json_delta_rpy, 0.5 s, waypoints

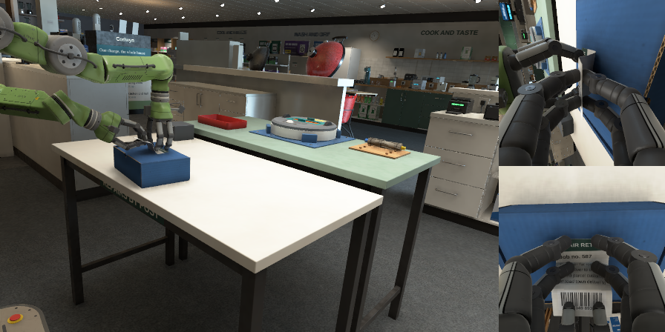R 597 -89 99, -2 0 -100, 0 -100 0, 22, tips 18 -19 146, 18 19 147, -18 19 146, -18 -18 146. L 532 -90 123, 90 -1 -44, -44 0 -90, 0, tips 18 4 146, 18 -8 146, -18 -6 146, -18 6 145. Base. Camera 87 -1178 389, 62 73 -28, 78 -63 7

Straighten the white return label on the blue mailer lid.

{"right": {"position": {"x": -3.4, "y": -0.3, "z": -9.2}, "rotation": {"roll": -0.1, "pitch": 0.3, "yaw": 0.0}, "grip": 0.18, "thumb": {"thumb_x": 0.0, "thumb_y": 0.8, "thumb_z": 0.4}, "index": {"index_x": 0.0, "index_y": -0.1, "index_z": 0.0}, "middle": {"middle_x": 0.0, "middle_y": -0.1, "middle_z": 0.1}, "ring": {"ring_x": 0.0, "ring_y": -1.9, "ring_z": 0.8}}, "left": {"position": {"x": 2.5, "y": 0.4, "z": -3.8}, "rotation": {"roll": 0.0, "pitch": 0.7, "yaw": 0.0}, "thumb": {"thumb_x": 0.0, "thumb_y": 1.4, "thumb_z": 0.2}, "index": {"index_x": 0.0, "index_y": -1.4, "index_z": 0.0}, "middle": {"middle_x": 0.0, "middle_y": -1.2, "middle_z": 0.1}, "ring": {"ring_x": 0.0, "ring_y": 1.2, "ring_z": 0.2}}, "base": {"forward": -0.2, "left": -0.1, "turn_left": 0.0}}
